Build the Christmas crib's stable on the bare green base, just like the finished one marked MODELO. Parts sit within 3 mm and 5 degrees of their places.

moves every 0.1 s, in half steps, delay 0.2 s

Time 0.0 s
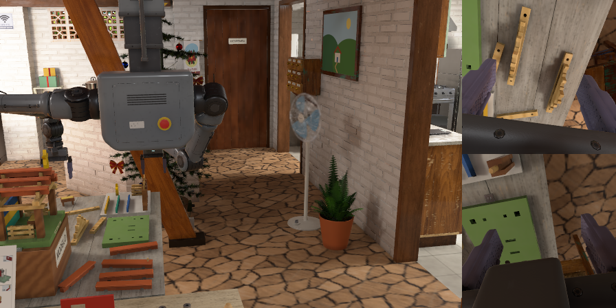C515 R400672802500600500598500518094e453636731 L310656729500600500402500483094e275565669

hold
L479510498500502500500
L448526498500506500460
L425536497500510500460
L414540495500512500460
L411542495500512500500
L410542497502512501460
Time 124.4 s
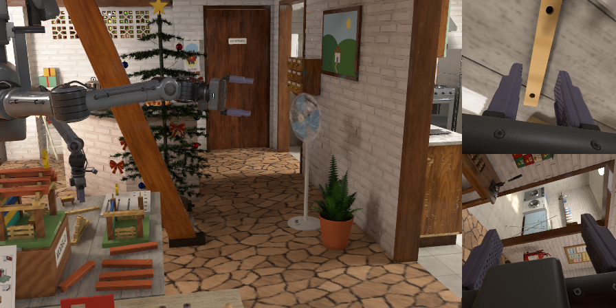C515 R516556618599510490508401488094e389553570 L300716820501600500551500414039e264579813

L500548497
L499524501
L501508501
hold
L500500500500500500461
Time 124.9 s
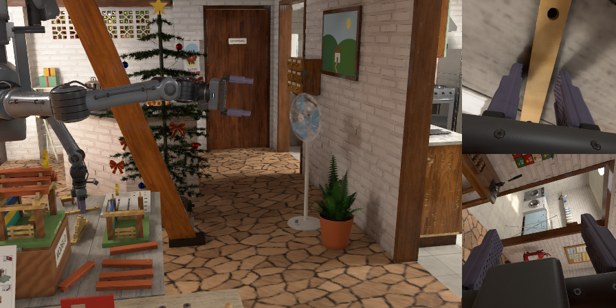C515 R516556618599510490508401488094e389553570 L300730819500600500551500414039e272590809

hold
hold
hold
hold
hold
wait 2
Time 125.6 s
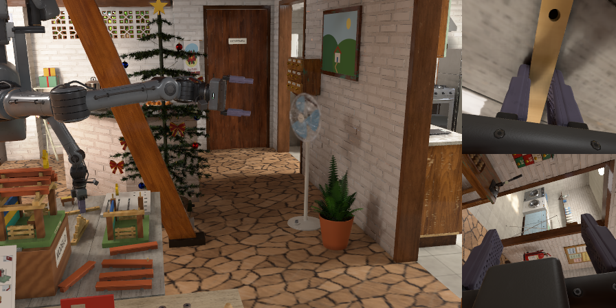C515 R516556618599510490508401488094e389553570 L300730819500600500551500414023e273590809

L503470500
L507438496500502500500
L523420490500508500500
L541418477499510501500
L561428463499510501500e507462510
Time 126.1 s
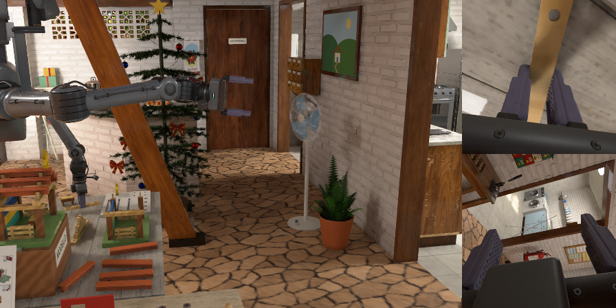C515 R516556618599510490508401488094e389553570 L301721819501600501549500413023e269585811

L576442456499512501500
L586454452500512500500
L587462450500512500500
L587464450500512500500
L587462450499512501500
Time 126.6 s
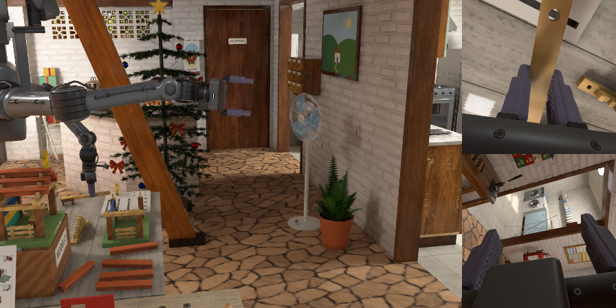C515 R516556618599510490508401488094e389553570 L320703808501600500540500408023e271576814

L589462452500512500500
L589462452500512500500
L587464450501510501500e577492481
L587464450501510501500
L587462450500512500500
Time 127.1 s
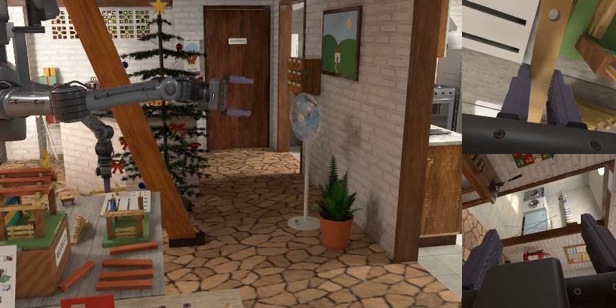C515 R516556618599510490508401488094e389553570 L345693794500600500529500404023e288576811

L583466452500512500500
L571484460500510500500
L554504470500508500500
L526512484
L507510496
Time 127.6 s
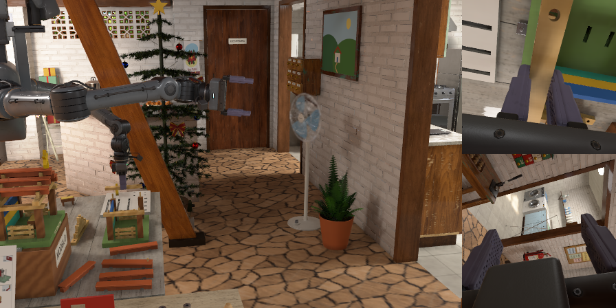C515 R516556618599509490508401488094e389552570 L367686781500600500519500402023e309574804

L500506503
L500502500
hold
hold
hold
L499504501
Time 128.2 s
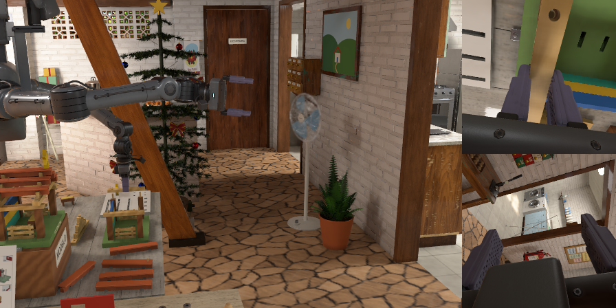C515 R516556618599510490508401488094e389552570 L369688780500600500518500402023e312576801

L497508500
L499510499
L500510500
L500510500
L500512500
L500512500
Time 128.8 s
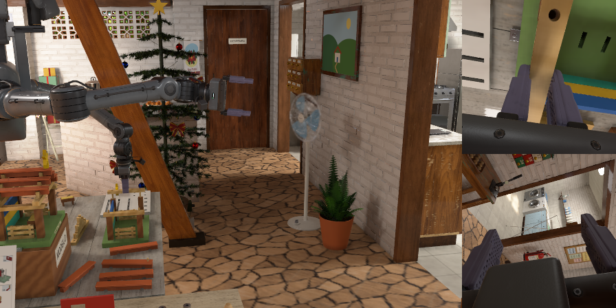C515 R516556618599510490508401488094e389552570 L369690780500600500518500402023e313577801

L500510500
L500508500
L500510500
L500510500
L500510500
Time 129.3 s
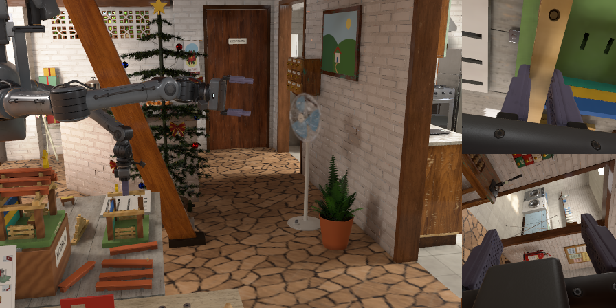C515 R516556618599510490508401488094e389552570 L369693780500600500518500402023e313579800

L500510500
L500510500
L500510500
L500510500
hold
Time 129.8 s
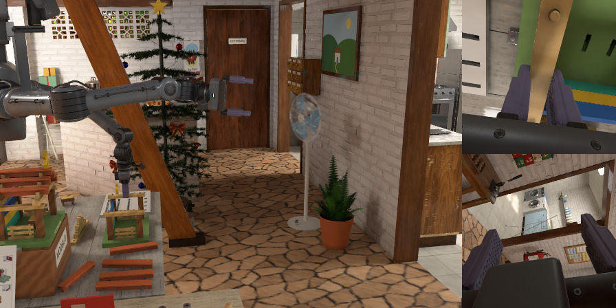C515 R516556618599510490508401488094e389552570 L369696780500600500518500402023e314581799

L500502500
hold
hold
L500500500
hold
hold
hold
L500500500500500500513
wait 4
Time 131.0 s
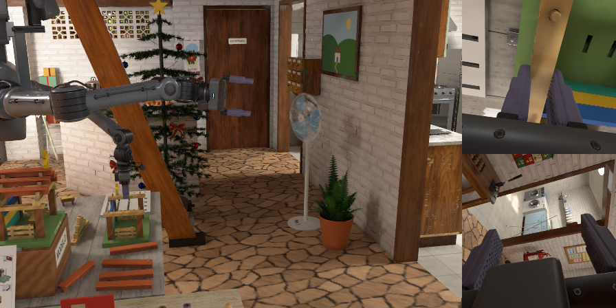C515 R516556618599510490508401488094e389552570 L369697780500600500518500402023e314581799

hold
L499488501
L491456505500498500500
L478436517500496500500
L453446535500494500500
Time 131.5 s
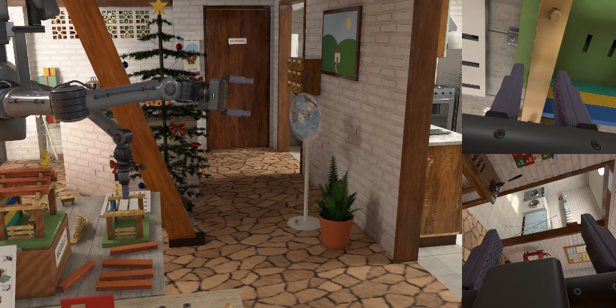C515 R516556618599510490508401489094e389552570 L369696780500600500518500402036e313581799

L431470546499494501517
L421496553499494501500
L419516554500492500500
L418524555500492500500
L418524555500494500500
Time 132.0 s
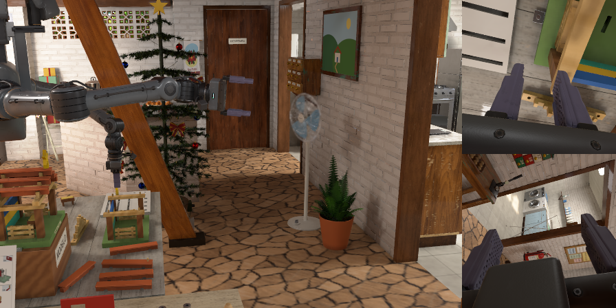C515 R516556618599510490508401488094e389552570 L355685790500600500523500403036e297573809

L419524554500494500500
L419522554500492500500e437490511
L419524557500492500500
L421522556500494500500
L418524555500494500500
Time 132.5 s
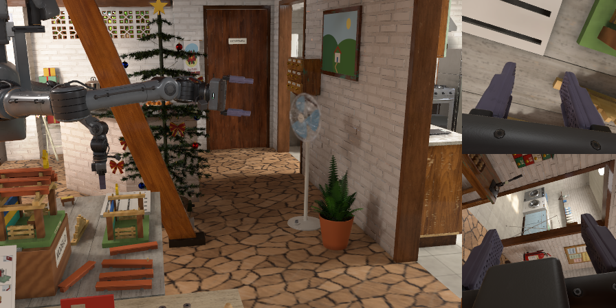C515 R516556618599510490508401489094e389552570 L332692805500600500530500405053e277572814

L419524554500492500500
L421522556500492500500
L421522556500494500500
L418524555500494500500
L419524554500492500500
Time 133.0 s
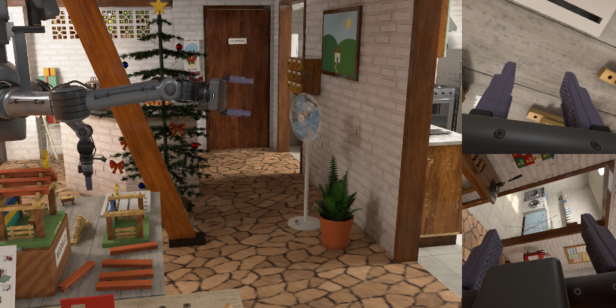C515 R516556618599510490508401488094e389552570 L310698821500600500536500407053e262571814

L421522556500492500500
L421522556501492499500
L419524554501494499500
L422522551500494500500
L431518549500494500500
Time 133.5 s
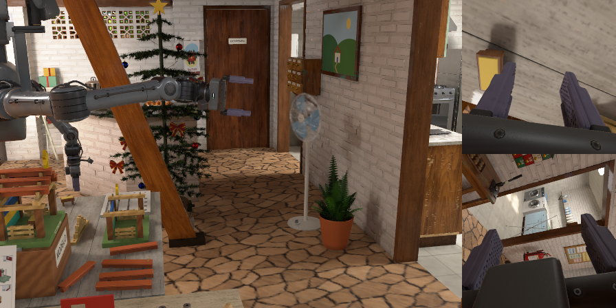C515 R516556618599510490508401488094e389552570 L287705836500600500543500410053e253571813

R500500500 L447514537
L472508517501498501500
hold
hold
hold
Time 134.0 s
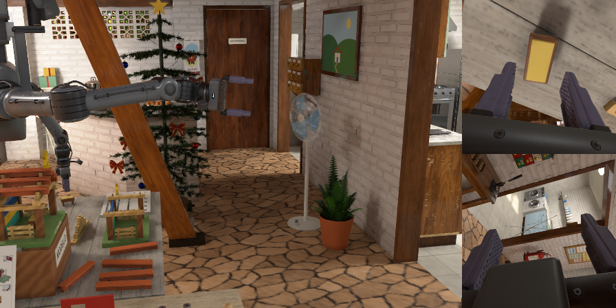C515 R516556618599510490508401488094e389552570 L271709847500600500546500411053e252574812

L500538500
L501574499
L503572494
L501550499
L500526503
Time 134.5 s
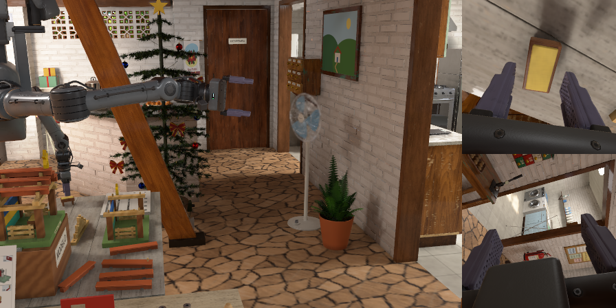C515 R516556618599510490508401488094e389552570 L271717847500600500546500411053e258581812

hold
hold
L499500501500500500460
L500500500500500500460
L500500500500500500460
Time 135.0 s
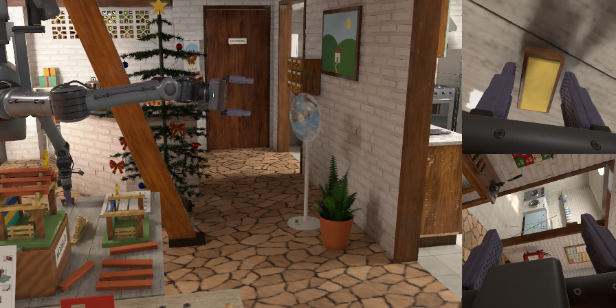C515 R516556618599510490508401488094e389552570 L271724847500600500546500411053e261588810

hold
L500500500500500500460
L500500500500500500490
L500500500500500500490
L500500500500500500490
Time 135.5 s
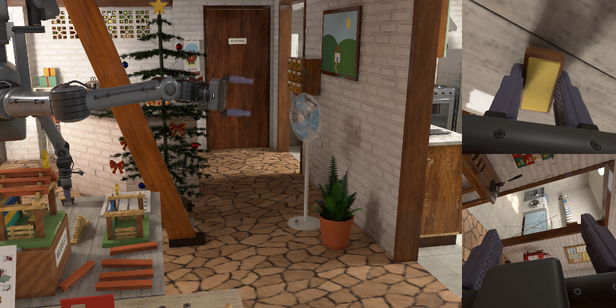C515 R516556618599510490508401488094e389552570 L271724847500600500547500411037e261588810

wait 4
L504470496500498500500
L512440489500492500500
L531432475500486500500
L553442452499480499500
L571456438499478499500
L575464437499478501500e504476504
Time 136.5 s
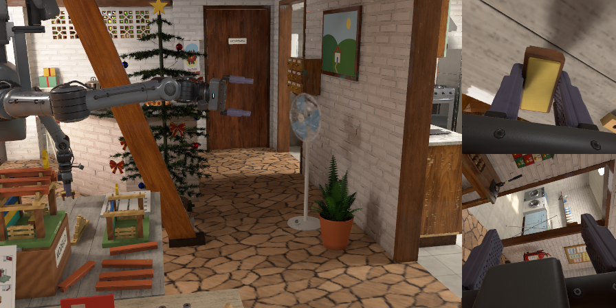C515 R516556618599510490508401488094e389552570 L274714844500600501552501414037e255578812

L577468436499478501500
L577470436500480500500
L574472433500480500500
L575470434500478500500
L577470436500478500500
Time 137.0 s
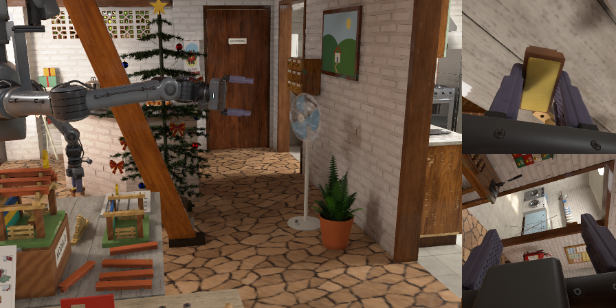C515 R516556618599510490508401488094e389552570 L295703827500600500568500427037e255572813

L574470436499478501500
L575470434497478500500
L577470436500478500500
L575470434500480500500e559506500
L577470433500480500500
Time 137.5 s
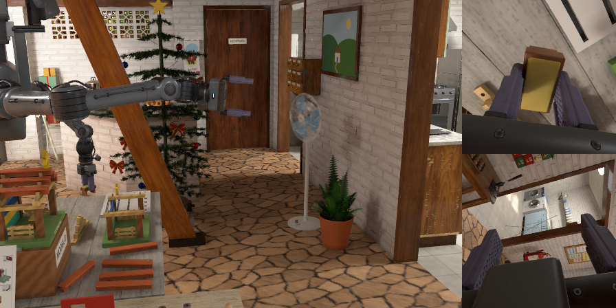C515 R516556618599510490508401488094e389552570 L316695808500600500582500443037e263573814

L577470436500478500500
L575470434499478501500
L575470434499478501500
L577470436500478500500
L577472436500478500500e580504478
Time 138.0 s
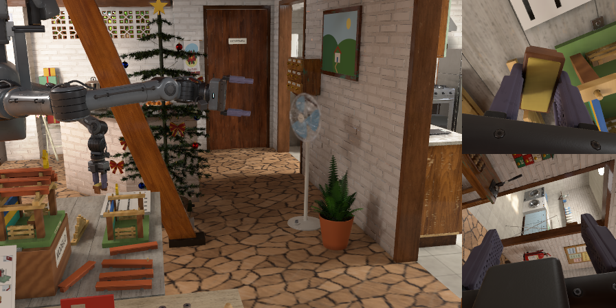C515 R516556618599510490508401488094e389552570 L337686790500600500592500461037e281575813

L577478436500478500500e583504473
L577490433500480500500
L577504433500480500500
L575522434500478500500
L570542440500478500500
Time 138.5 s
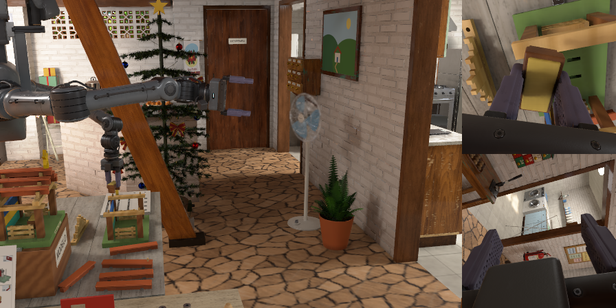C515 R516556618599510490508401488094e389552570 L359680772500600500598500482037e303578806

L556564452501478499500
L543582461501478499500
L530594473499478499500
L519598485499480499500
L509592495501484499500e512546451
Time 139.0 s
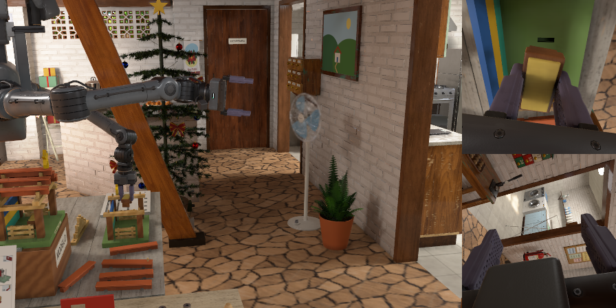C515 R516556618599510490508401488094e389552570 L376694756499600500600501503037e321590789

L503578497501486499500e508536458
L501548501
L500520503
hold
L500502500
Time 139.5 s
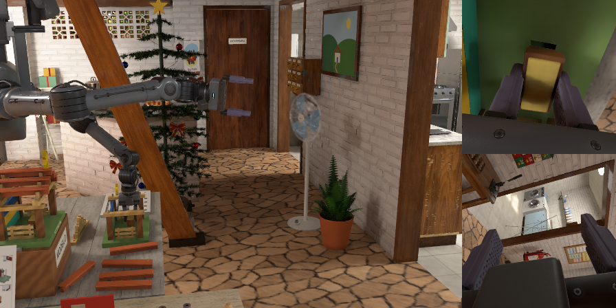C515 R516556618599510490508401489094e389552570 L379716754499600500598501517037e325601776

hold
hold
hold
L499502501500498500500
L500506503
L501510501
